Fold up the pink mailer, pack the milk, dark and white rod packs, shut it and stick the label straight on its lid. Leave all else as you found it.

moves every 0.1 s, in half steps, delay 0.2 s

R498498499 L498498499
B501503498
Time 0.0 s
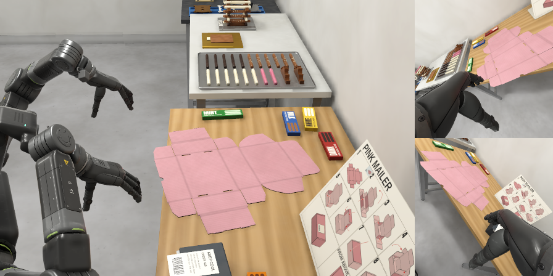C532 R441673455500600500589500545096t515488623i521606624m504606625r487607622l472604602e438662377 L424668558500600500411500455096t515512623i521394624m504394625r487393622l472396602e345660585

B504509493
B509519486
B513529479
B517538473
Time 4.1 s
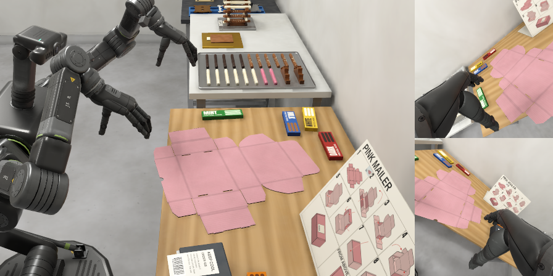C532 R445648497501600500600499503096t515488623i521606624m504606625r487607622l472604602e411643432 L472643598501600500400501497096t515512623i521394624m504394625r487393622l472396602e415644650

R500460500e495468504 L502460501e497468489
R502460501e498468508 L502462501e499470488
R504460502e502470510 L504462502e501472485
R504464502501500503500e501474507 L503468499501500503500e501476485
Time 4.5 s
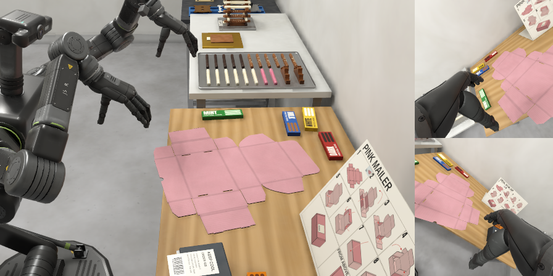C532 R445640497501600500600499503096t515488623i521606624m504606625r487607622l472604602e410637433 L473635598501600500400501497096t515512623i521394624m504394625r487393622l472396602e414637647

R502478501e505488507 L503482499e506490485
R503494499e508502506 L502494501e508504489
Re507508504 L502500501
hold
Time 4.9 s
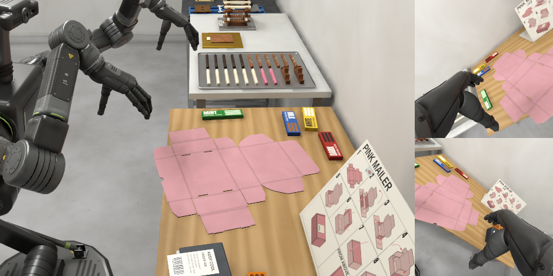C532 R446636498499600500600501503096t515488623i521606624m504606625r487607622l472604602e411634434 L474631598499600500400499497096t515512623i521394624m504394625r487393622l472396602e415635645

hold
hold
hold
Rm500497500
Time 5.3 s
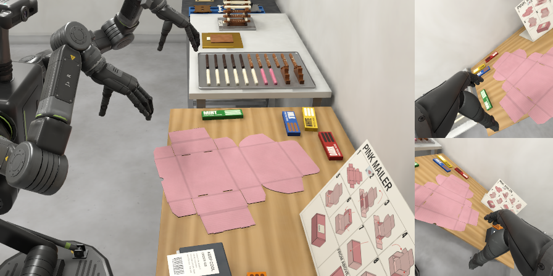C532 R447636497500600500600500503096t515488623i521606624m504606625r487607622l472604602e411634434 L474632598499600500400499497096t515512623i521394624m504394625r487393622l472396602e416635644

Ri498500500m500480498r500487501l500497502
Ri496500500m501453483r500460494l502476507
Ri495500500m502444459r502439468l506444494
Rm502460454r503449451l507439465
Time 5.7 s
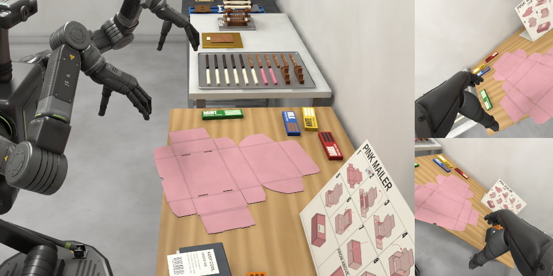C532 R447636497500600500600500503091t515488623i519606624m504583622r487590622l472598606e411634434 L474631598499600500400499497096t515512623i521394624m504394625r487393622l472396602e415635644

Ri498500500m501484467r502475452l504461454
Rm501497486r501495474l502490464
Rl500501488
Rr500500498l501500497 L497498501
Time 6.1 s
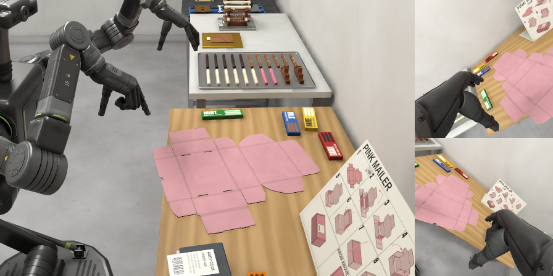C532 R447636497500600500600500503071t515488623i516605624m506544576r490540569l478538565e411634434 L474631598499600500400499497096t515512623i521394624m504394625r487393622l472396602e415635644

R520520501498496499500r500500499l501500498e493504492 L503528504500498500500e492508516
R551550502497492501500l500501497e487506482 L511568508502496501500e484514530
R574574501496490503500e491518484 L519602512504494505500e480528537
R582580503496490503500e504530493 L521612511504494505500e486538531
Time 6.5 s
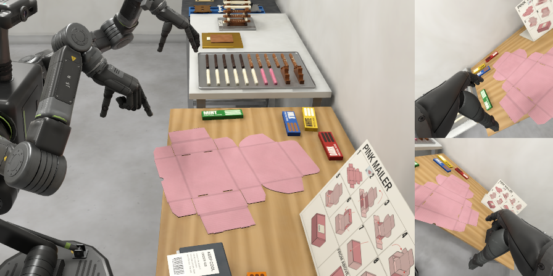C532 R453642498499600499600501506071t515488623i516605624m506544575r490540566l479539560e410635433 L475640599499600501400499496096t515512623i521394624m504394625r487393622l472396602e414637647

R582580503497488501500e512540502 L521612511503494504500e496550520
R582582503496488500500 L519612512503494504500e494556520
R580580502496488500500 L519608512503494504500
R580580502496488500500e526552519 L519608512504494502500
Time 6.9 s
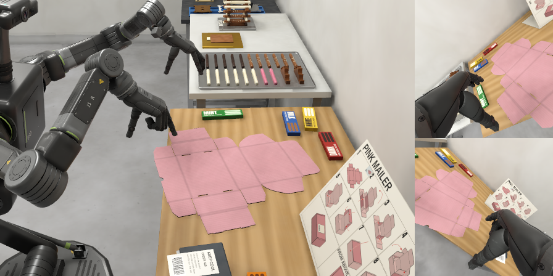C532 R469658498497600496599503514071t515488623i516605624m506544575r490540566l478539560e412641433 L480662601496600504400496491096t515512623i521394624m504394625r487393622l472396602e412645652

R580580502497488501500e527552521 L519610510505494503500
R582582503497488501500e525546522 L519610510504494505500
R583580501496488500500 L521610511504494505500
R582580503496488500500 L520610513504494502500
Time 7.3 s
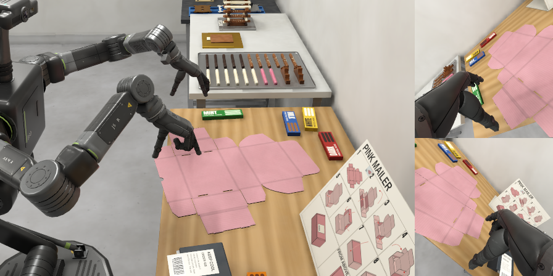C532 R483672498496600494598505521071t515488623i516606624m506544575r490540566l478539560e416650437 L483681603493600506401494488096t515512623i521394624m504394625r487393622l472396602e412655654

R582580503496488500500 L519610512504494502500
R580580502497488501500 L519606512504494502500
R580580502497488501500 L514580507504496502500
R580580502496488498500 L505538503502498501500
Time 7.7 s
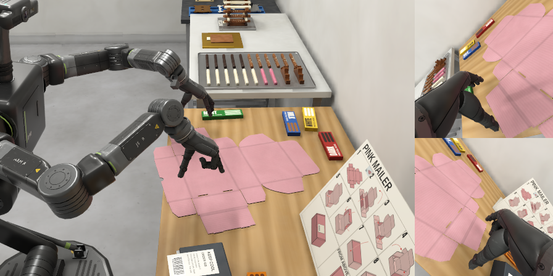C532 R499688499496599490596507529071t515488623i516606624m506544575r490540566l478539560e422657444 L487703606490599508402492484096t515512623i521394624m504394625r487393622l472396602e411665653

R582578503496488498500
R580578502496490500500
R557556503497492501500
R528530503
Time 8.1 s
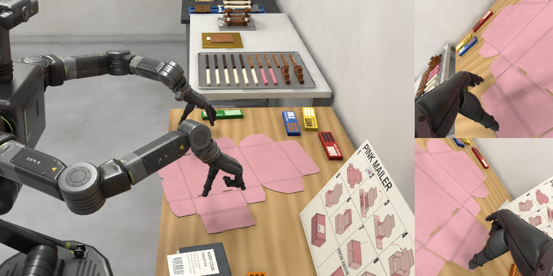C532 R515704499496599487593509536071t515488623i516606624m506544575r490540566l478539560e428663456 L488708606490599509402491483096t515512623i521394624m504394625r487393622l472396602e411667652

R506502501
hold
hold
hold
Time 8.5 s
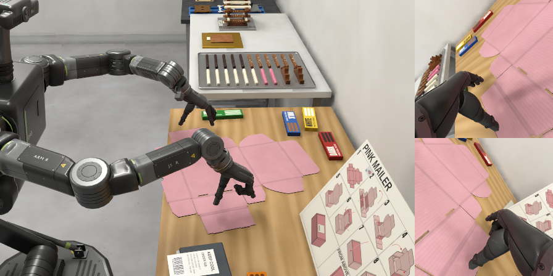C532 R519708499496599487592509537071t515488623i516606624m506544575r490540566l478539560e430664460 L488708606490599509402492483096t515512623i521394624m504394625r487393622l472396602e411667652

hold
R497496501
R497494501 L498496499
hold
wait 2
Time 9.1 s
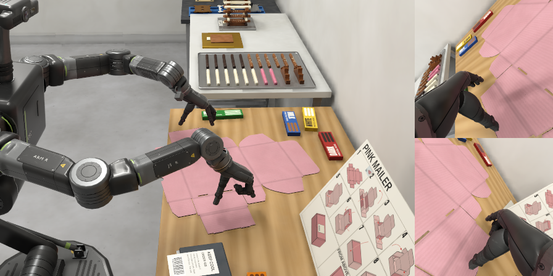C532 R519707499496599487592509537071t515488623i516606624m506544575r490540566l478539560e430664460 L488708606490599509402491483096t515512623i521394624m504394625r487393622l472396602e412667652

R496518498 L499518497
R497538496e497514501 L502536496
R497548496e497516501 L502546496
R497540496 L501538498
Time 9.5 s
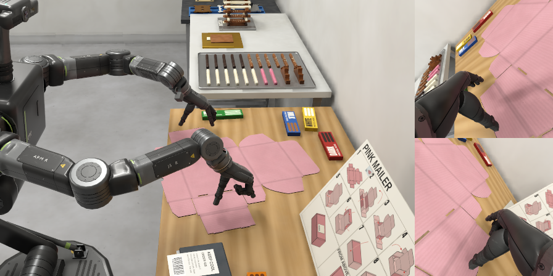C532 R519711499496599487592509537071t515488623i516606624m506544575r490540566l478539560e429665460 L488711606490599509402491483096t515512623i521394624m504394625r487393622l472396602e412668652

R497530496 L498530499
R496522498 L497522501
R498512499
L498504499
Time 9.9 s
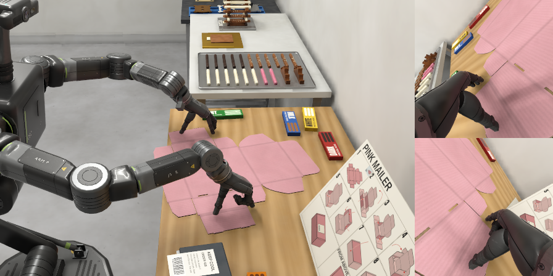C532 R519718498496599487592509537071t515488623i516606624m506544575r490540566l478539560e429668460 L489718605490599509402491483096t515512623i521394624m504394625r487393622l472396602e411671652

hold
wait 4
R496500498i499500500
hold
hold
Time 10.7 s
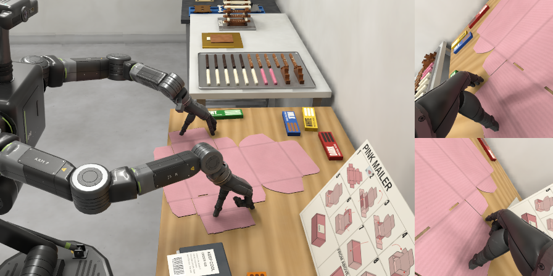C532 R519718498496599487592509537071t515488623i515606624m506544575r490540566l478539560e429668460 L489718605490599509402492483096t515512623i521394624m504394625r487393622l472396602e411672652

R498498499500502500500 Lm501499500
hold
R492498498 L491500500499502502500
R480498496 L481500497499504502500
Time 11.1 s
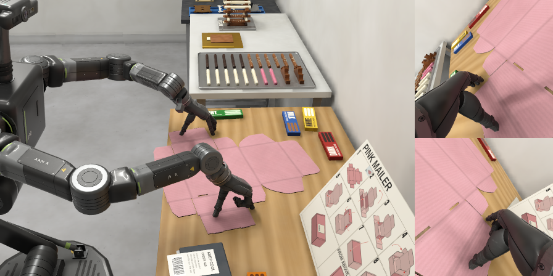C532 R519719498496599487593509537072t515488623i515606624m506544575r490540566l478539560e429668460 L489718605490599509402492483096t515512623i521394624m504394625r487393622l472396602e411672652

R460498495500504500500i501500500 L466500496499514502500
R438498492500510500500 L451498494500526500500
R423498491500514500500 L445498498500534500500m500503501
R416498492500516500500i501500500 L448500500499532502500
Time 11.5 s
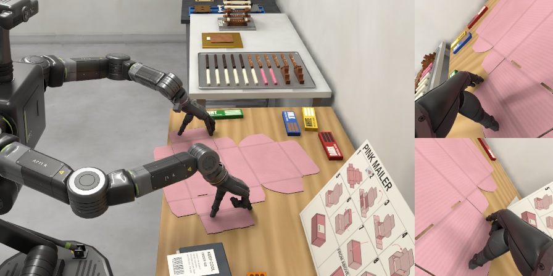C532 R514719498496599487593508535072t515488623i515606624m506544575r490540566l478539560e425669452 L485718605491599509401492488096t515512623i521394624m504391625r487393622l472396602e408672655

R416498492500516500500 L463500501501524503500
R419500491501514503500e467498451 L480500499m500502501
R421500492501514503500
R419500491499516502500i500502499 Lm500503501
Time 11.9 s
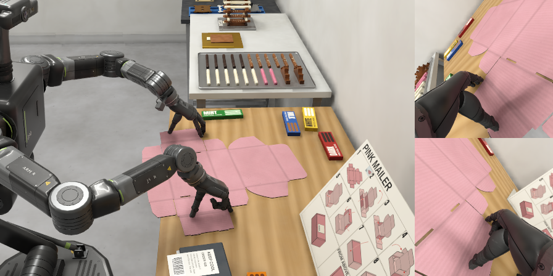C532 R499719496496599487596507525071t515488623i516604624m506544575r490540566l478539560e418670441 L477718605493599511401492507096t515512623i521394624m504392625r487393622l472396602e402672660

R422500493499514502500i500503499
R431498493499512502500 Lm501504501
R453498495501508503500
R476498499
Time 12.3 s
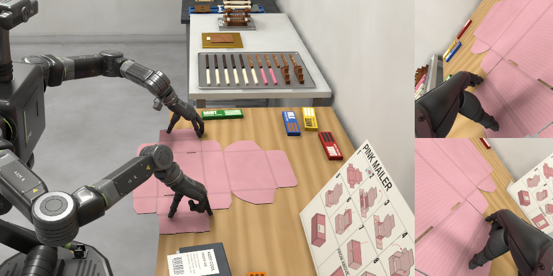C532 R482719494494599488599508515072t515488623i516606623m506544575r490540566l478539560e412670433 L477718605493599511401492508096t515512623i521394624m503392625r487393622l472396602e402672660

hold
Lm502504500
R500498500500500500500i500499500
R500494500t500503501i500496502 L498496499499500502500
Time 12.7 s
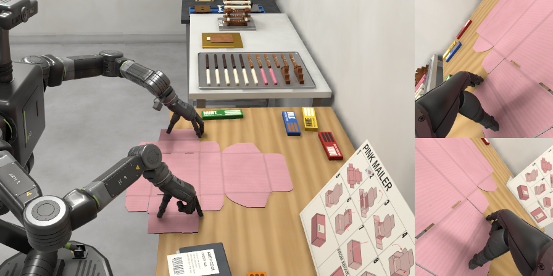C532 R479719494493599488599509513072t515488623i516608623m506544575r490540566l478539560e411670432 L477718605493599511401492508096t515512623i521394624m504394626r487393622l472396602e402672660

R506474501501496498500t500508502i500494502 L502476492499502502500
R516454504503492495500t500511501i499500500 L503456477497508501500m500501500
R527452505508484489500t500511500i500502499 L496456444496518500500m499498500e523482483
R532466508513474484500t500509498 L482474414494528499500m499497500
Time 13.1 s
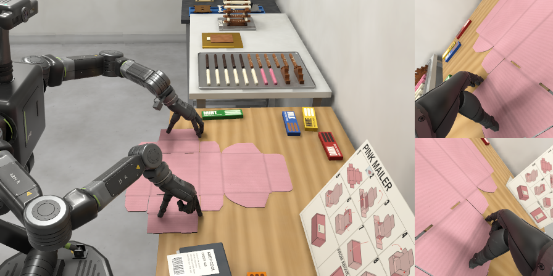C532 R480716494494599489599508515065t515493624i516603625m506544575r490540566l478539560e411669432 L477716604492599511401491509096t515512623i521394624m505397626r487393622l472396602e404671660

R534478509517468482500t500509494 L474488396492532498500
R536482510517468480500t500512486i500503499 L471494392492534498500
R536482510517468477500t501511484e486502488 L471494392492534498500
R536484510517468477500t500504491 L472494395491534500500
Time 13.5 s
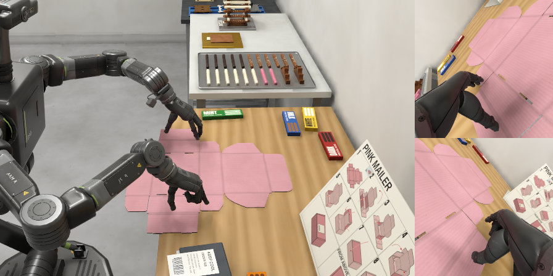C532 R487710496505600497595496531050t515507621i515601625m506544575r490540566l478539560e409669430 L474711588495600508404493527096t515512623i521394624m504394626r487393622l472396602e409671654

R536482510516466479500t500503495i500499500 L472494395491534500500
R534486509517466480500t499505500i500489503m500500498r500500499l501500499 L475500403492532498500
R536484510517466480500t500501498i500498500m500500499r500501500l501500500 L481518429494522499500e521514466
R536486510517468480500t500501498i499497499r500501500 L488536459497512501500e509518480
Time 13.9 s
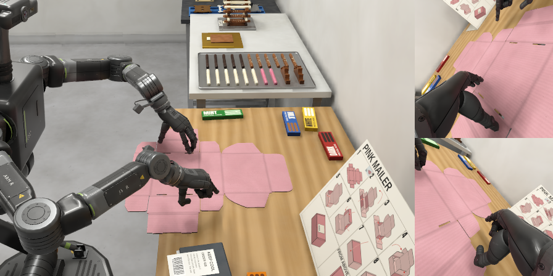C532 R495707498518598510584479550042t516515608i515601625m506544575r490540566l478539560e407670429 L469711567497600503412495548096t515512623i521394624m504394626r487393622l472396602e415673646

R536482512516468479500i499495498m500500501r500500501 L494544486e499520493
R535486512516470479500i500494499 L497536496498502499500
R527502512512474481500i500491491 L499520502
R518518509508482489500i501488483 L498510504
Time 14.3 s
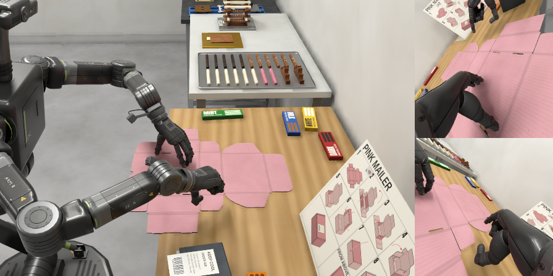C532 R503704501526593526568463563035t516517607i515592626m506544574r490540566l479539560e409674431 L467717559497600502417496555096t515512623i521394624m504394626r487393622l472396602e416676643

R508532511504490493500i501489483r500500499 L498508504
R502534508t501505499i501493500m500500499l500500499
R499524506t501513497i501489503m500500497r500500497l500500497
Rt500501500i500500499m499500500r500501500l500499500 Lm499498500
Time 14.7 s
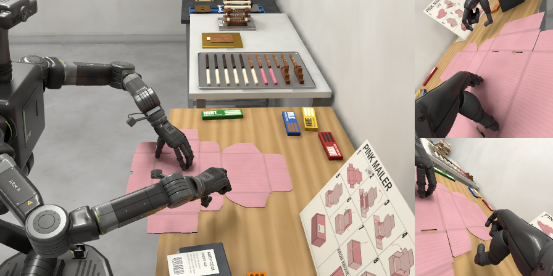C532 R506708503530589534558455568028t516517606i516578609m506544574r490540566l479539560e410680435 L468718559499600501417499555096t515512623i521394624m504395625r487393622l472396602e415677644

Rt500503500i501495493m500500499r500500499l500500499
Rt501507499i502491492m500500497r500500497l500501498
Rt501512497i502486491r500500497l501500497
Rt500492501i499507499m500500502r500500502l500500502 Lm499497501
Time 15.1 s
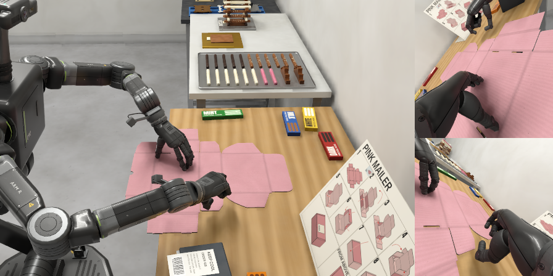C532 R506710503530589534558454568019t516523606i517572609m506544573r490540565l479539558e410681435 L468718559499600501417499555096t515512623i521394624m504395625r487393622l472396602e415677644

Rm500499503r500500502l500500502
Ri498513504r500500502l500500503
Rm500500502r500500501
Rt499498500
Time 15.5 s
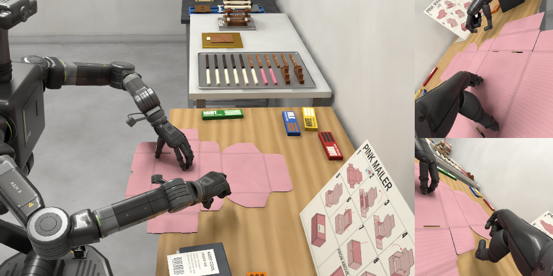C532 R506710503530589534558454568023t517520606i516575607m506543573r490540565l479539558e410681435 L468718559499600501417499555096t515512623i521394624m504395626r487393622l472396602e415677644

Lm499496500
R499498502
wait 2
R496514498 L495506502500500491500m499495499
R491530495 L490506502498500478500
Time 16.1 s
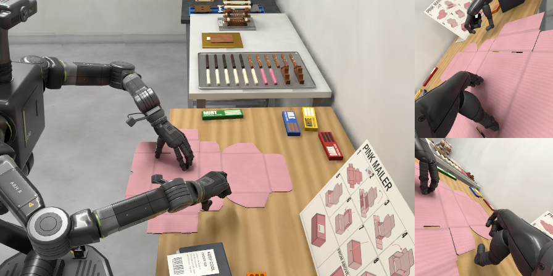C532 R506710503530589534558454568028t516517607i516577608m506543575r490540566l479539559e410681435 L468718559499600501417499555096t515512623i521394624m504394626r487393622l472396602e415677644

R490538497 L485502499498500470500
R494530503500502500500 L484498501496500469500m501501500
R498518517 L487498500498500478500m501503500
R498508529
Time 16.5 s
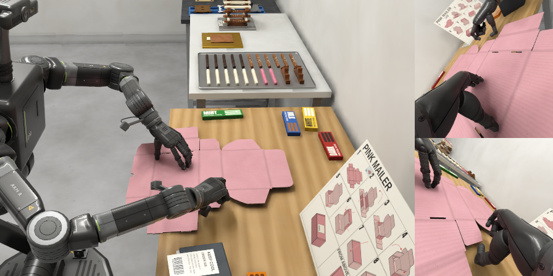C532 R505716503530589534558454567028t516517607i516577608m506543575r490540566l479539559e409684435 L467718558516599499418514556096t513513623i521394624m503390625r487393622l472396602e412680647

R498498533 L497502501499500497500t503500500m500503500
R498492533 L499502502499500502500
R498480533494500506500e522472509 L501504503501500512500t504499500
R497466535486498513500 L505504503503498524500t504499501m500500501
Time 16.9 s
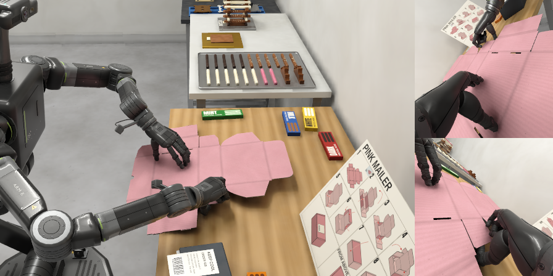C532 R505718508530589534558455567028t516517607i516577608m506543575r490540566l479539559e410684437 L466718558520598499419517556096t513513623i521394624m504393625r487393622l472396602e411681647

R500456543480500517500 L506504501505498532500t504499501
R500462552479500518500t501500500 L506504501505498532500t504499501
R499470561478500520500 L502502501501500523500e516482486
R499482565479500518500 L499502502501500512500t501499500
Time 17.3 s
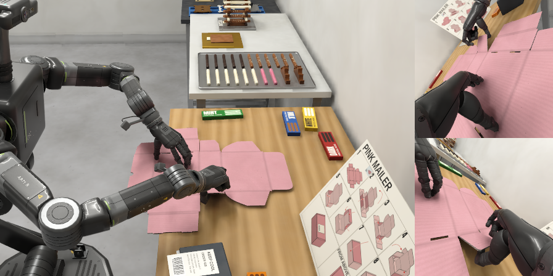C532 R505712516521595524562468572028t515517607i516577608m506543575r490540566l479539559e417675442 L467719558502600502417501556096t516512623i521394624m504394625r487393622l472396602e415678644

R499494570484500514500 Lt498500500
R499506570490500506500
R498522564496500503500t503502499m500500499 Lm501500501
R498534555e516508538
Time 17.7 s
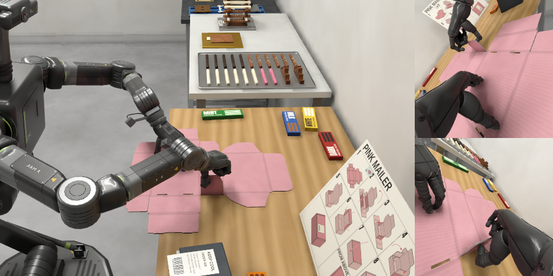C532 R505710528512598513564482575029t515516607i516577608m506544575r490540566l479539559e425670452 L467718558499600501417498556096t516512623i521394624m503394625r487393622l472396602e416676644

R497536539
R498532529t501501500
R499526515
R498518508
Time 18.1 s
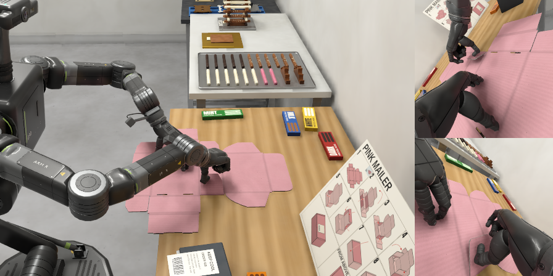C532 R504717537511599513564483575028t517517607i516577608m506544574r490540566l479539559e428672458 L467718558499600501417499556096t516512623i521394624m504394625r487393622l472396602e416676644

hold
hold
Rt500499500 Lm501500500
hold
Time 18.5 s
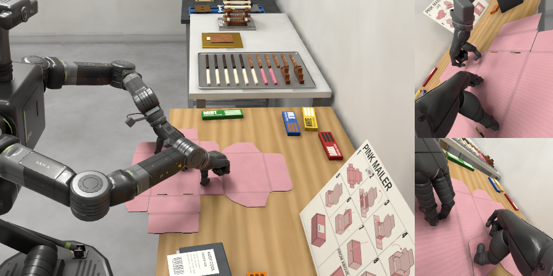C532 R504719538512598513564483575028t517517606i516577608m506544574r490540566l479539559e428673459 L467718558499600501417498556096t516512623i521394624m504394625r487393622l472396602e416676644

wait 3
Rt499499500
hold
hold
R498472487 Lm500500501
R493446476
R480424456500496500500
R463428442500492500500
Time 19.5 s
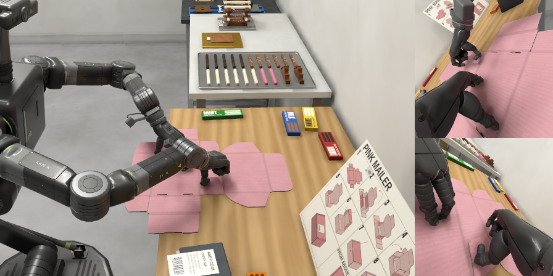C532 R504716536512598513564483575028t516517607i516577608m506544574r490540566l479539559e427671457 L467718558499600501417498556096t516512623i521394624m504394625r487393622l472396602e416676644

R442434438501488498500 L498494499503506504500
R422450447503486499500e454480421 L500482496503512504500
R402470471504486500500 L502480488501524503500
R391492492505488498500 L506486480500532500500
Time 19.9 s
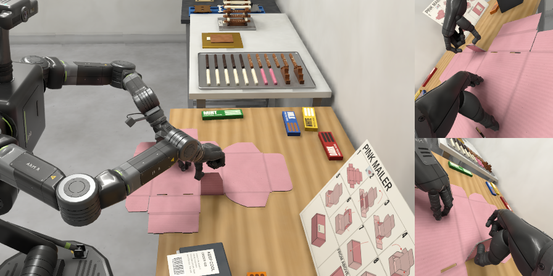C532 R496704526512598514560482578028t516517607i516577608m506544574r490540566l479539559e421667443 L467718558498600502418497558096t516512623i521394624m504393626r487393622l472396602e416676643

R385510512505490498500 L506496476500538500500
R388518520506490497500 L506500476500540500500m500500499
R388520524506490497500 L507498474500540500500
R386522523505490498500e461510466 L508500477500540500500
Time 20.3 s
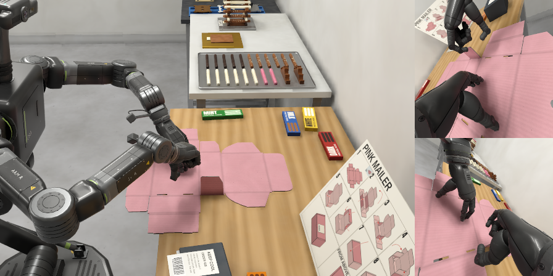C532 R473703525513597519553477582028t516517607i516577608m506544574r490540566l479539559e411668432 L468716553498600503435497576096t516512623i521394624m504394626r487393622l472396602e418674640

R386520523505490498500e464508470 L505506482500534500500
R389518522506492497500 L501518489500526500500
R389522522506492497500 L497526496
R396524522508492498500 L496528503
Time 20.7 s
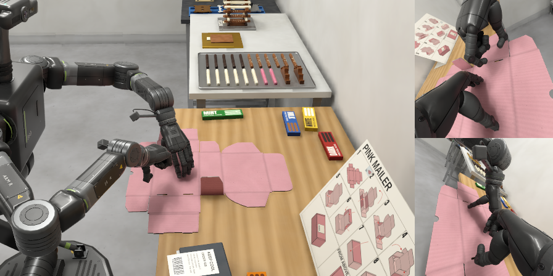C532 R452707529514596523547473584028t516517607i516577608m506544574r490540566l479539559e404670426 L470718550498600503454497589096t516512623i521394624m504394625r487393622l472396602e420675636

R416542521512492495500 L494526506m500499501
R444560520515494492500
R474574515519496490500 L498522504
R498572512521498491500
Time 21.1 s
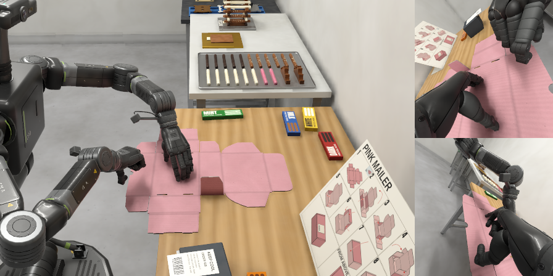C532 R436713533516594530543467584028t516517607i516577608m506544574r490540566l479539559e397677423 L470719550501600500456500590096t516512623i521394624m504393624r487393622l472396602e419677637

R525552513514500494500 Lm500499502
R542526515508500498500
R537506511 Lm500499503
hold
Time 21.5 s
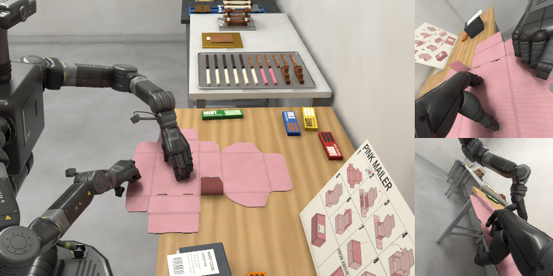C532 R437725536520589540540455580028t516517607i516577608m506544574r490540566l479539559e394685424 L470719549501600500456501590096t516512623i521394624m504394624r487393622l472396602e419677637

Lm500499502
Rt498501500
hold
R504488502 Lm500498501
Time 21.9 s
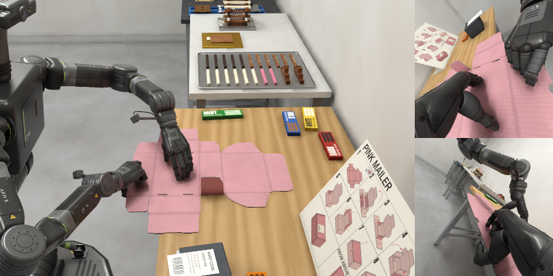C532 R440725537520589541540454580029t517516607i516577608m506544574r490540566l479539559e395686425 L470719549502600499456501590096t515512623i521394624m504394626r487393622l472396602e419677638

R502470501496498500500
R506454501492498502500t498501500
R511446501491498504500t497501499
R517446502491500504500e533454506
